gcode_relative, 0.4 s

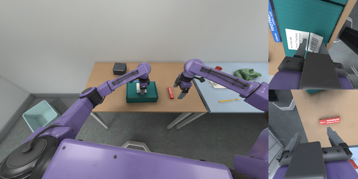R 516 -245 155, -7 -1 -100, 99 13 -7, 94. L 529 5 98, -5 -1 -100, -98 -17 5, 46. Base. Camera 122 10 675, 58 8 -81, 14 -99 0

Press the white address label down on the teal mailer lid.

T1 G91 G1 X0.0 Y0.0 Z0.0 A0.0 B0.0 C0.0 S94.0
T2 G91 G1 X-5.5 Y-0.7 Z1.1 A-0.2 B0.0 C0.0 S68.4
